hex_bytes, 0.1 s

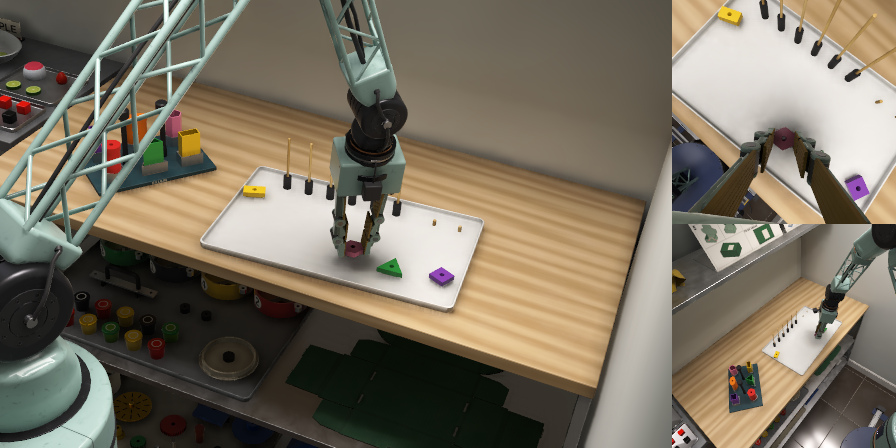R 109 1080 1480, -4 98 18, 98 0 20, 37. Base. Camera 1987, 4 57 82, 100 -7 0

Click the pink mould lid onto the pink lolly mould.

8BC790755800800800D7F800800800
